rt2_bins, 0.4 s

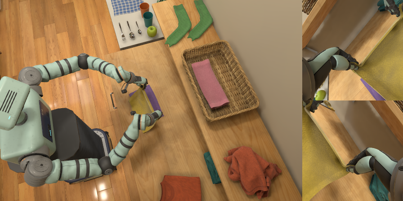R 644 -97 967, 7 2 -100, 94 32 7, 0, tips 13 32 105, 18 40 105, 7 44 107. L 621 108 978, 7 -1 -100, -99 9 -7, 0, tips 13 -37 105, 20 -46 107, 4 -43 106. Base. Camera 544 -453 2130, 8 37 -93, 96 -29 -4

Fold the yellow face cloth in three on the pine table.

0 131 128 129 128 130 128 255 128 128 128 128 128 128 128 128 128 137 129 132 128 131 127 255 128 128 128 128 128 128 128 128 128 128 128 128
